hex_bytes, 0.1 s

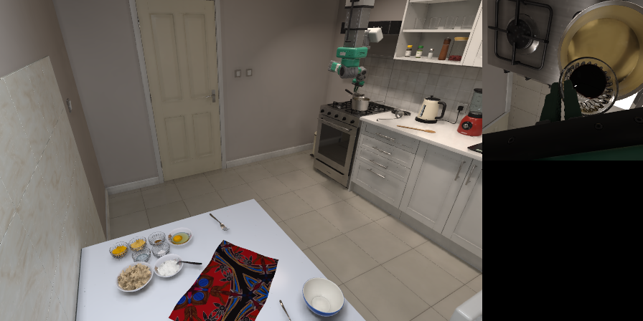R 1214 600 2856, -3 95 30, 78 21 -59, 7. Base. Camera 958, 0 44 90, 100 1 0

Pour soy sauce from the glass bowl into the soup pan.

80F81E80384F79F81FFFF800800800
